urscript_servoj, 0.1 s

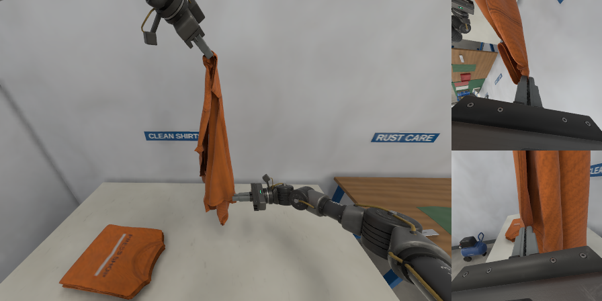R joints 66 26 -88 65 -11 49 -124, 627 -20 341, -1 99 -10, 100 2 4, 2. L joints 143 11 -111 56 -54 33 83, 677 75 869, 65 -44 -62, 76 41 51, 3. Torso joints 932. Base. Head 2 30. Camera 141 3 853, 86 3 -50, 3 -100 0
servoj([1.1525, 0.4480, -1.5405, 1.1264, -0.1920, 0.8540, -2.1657]) # right
rq_move(250) # right
servoj([2.4977, 0.1927, -1.9439, 0.9845, -0.9494, 0.5769, 1.4419]) # left
rq_move(249) # left
set_torso([0.932])
set_base([0.000, 0.000, 0.0000])
set_head([0.0347, 0.5252])

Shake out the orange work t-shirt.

servoj([1.1560, 0.4432, -1.5415, 1.1150, -0.1931, 0.8611, -2.1648]) # right
rq_move(255) # right
servoj([2.4985, 0.1938, -1.9423, 0.9874, -0.9487, 0.5742, 1.4430]) # left
rq_move(248) # left
set_base([0.000, 0.000, 0.0001])
set_head([0.0350, 0.5268])
